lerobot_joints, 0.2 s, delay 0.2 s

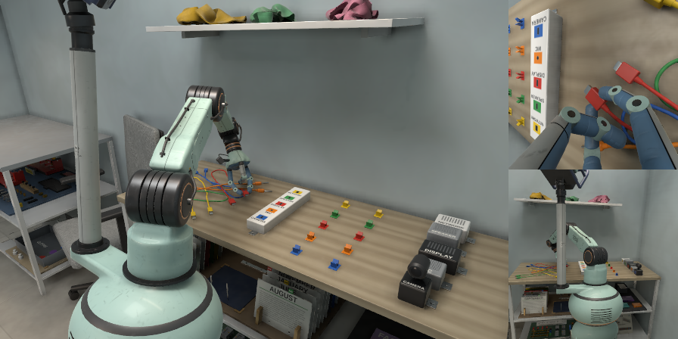R joints -28 55 61 -23 91 -24, 469 175 48, -31 -54 -78, 39 68 -62, 26, tips 0 29 102, 18 7 149, -14 5 150. Torso joints 228. Base. Camera -478 -604 622, 73 57 -37, 60 -80 -3
{"j1.pos": -28.4, "j2.pos": 54.6, "j3.pos": 60.8, "j4.pos": -23.3, "j5.pos": 90.9, "j6.pos": -23.6, "grip.pos": 18, "thumb_x.pos": 0.0, "thumb_y.pos": 28.8, "thumb_z.pos": 102.1, "index_x.pos": 17.6, "index_y.pos": 7.0, "index_z.pos": 149.3, "middle_x.pos": -14.3, "middle_y.pos": 5.3, "middle_z.pos": 150.2, "t1.pos": 228.2, "forward.pos": 0.0, "left.pos": 0.0, "turn_left.pos": 0.0}

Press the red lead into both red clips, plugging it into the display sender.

{"j1.pos": -28.4, "j2.pos": 54.6, "j3.pos": 60.8, "j4.pos": -23.3, "j5.pos": 90.9, "j6.pos": -23.6, "grip.pos": 7, "thumb_x.pos": 0.0, "thumb_y.pos": 28.2, "thumb_z.pos": 101.5, "index_x.pos": -1.4, "index_y.pos": -1.0, "index_z.pos": 138.3, "middle_x.pos": -0.3, "middle_y.pos": 0.3, "middle_z.pos": 142.2, "t1.pos": 228.3, "forward.pos": -0.1, "left.pos": 0.1, "turn_left.pos": 0.0}
